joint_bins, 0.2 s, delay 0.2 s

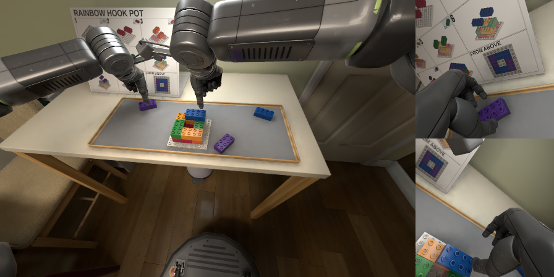R joints 132 4 -103 87 82 -77 86, 560 73 924, 0 0 -100, 100 -4 0, 25, tips 15 19 125, 15 75 125, 6 43 74, -10 40 66, -21 39 59. L joints 121 51 -101 98 65 -79 74, 620 297 874, 0 0 -100, -90 -43 0, 24, tips 15 -20 124, 15 -74 126, 7 -44 74, -10 -41 66, -22 -39 59. Torso joints 136. Base. Head 6 39. Camera 197 12 1200, 60 8 -80, 11 -99 -2

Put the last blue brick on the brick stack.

129 150 120 140 123 125 135 66 128 128 128 128 128 128 128 128 128 128 128 128 128 128 128 128 128 128 128 128 128 128 65 128 128 128 128 128 128 128 128 128 128 128 128 128 128 128 128 128 128 128 128 128
